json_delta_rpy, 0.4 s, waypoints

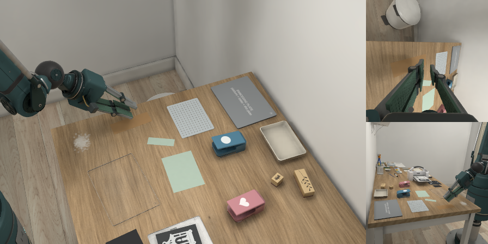R 579 219 841, 70 -1 -72, 72 -1 70, 20. Camera 405 -849 1952, 22 63 -75, 93 -36 -3

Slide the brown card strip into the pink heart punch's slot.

{"arm": {"position": {"x": 1.3, "y": 1.0, "z": -39.0}, "rotation": {"roll": 0.0, "pitch": 0.2, "yaw": 0.4}}}
